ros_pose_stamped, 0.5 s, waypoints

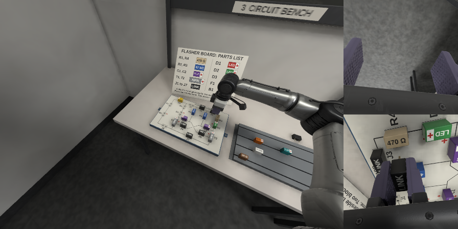R 495 -427 73, -1 0 -100, -61 79 1, 17. L 526 452 264, 0 0 -100, 64 -77 0, 94. Base. Head -25 52. Camera 228 -32 556, 56 -26 -79, -42 -91 0
right_pose: {position: {x: 0.4954, y: -0.4273, z: 0.0732}, orientation: {x: 0.324, y: -0.946, z: -0.003, w: 0.004}}
right_gripper: {position: 0.0172}
left_pose: {position: {x: 0.5256, y: 0.4518, z: 0.2637}, orientation: {x: -0.940, y: -0.341, z: -0.002, w: 0.001}}
left_gripper: {position: 0.0940}
base: {forward: 0.0000, left: 0.0000, turn_left: 0.000}
head: {pan: -0.435, tilt: 0.906}

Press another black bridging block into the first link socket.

right_pose: {position: {x: 0.6234, y: -0.3713, z: 0.0602}, orientation: {x: 0.328, y: -0.945, z: 0.001, w: 0.001}}
right_gripper: {position: 0.0002}
left_pose: {position: {x: 0.5257, y: 0.4522, z: 0.2642}, orientation: {x: -0.940, y: -0.341, z: -0.002, w: 0.000}}
base: {forward: 0.0001, left: 0.0000, turn_left: 0.000}
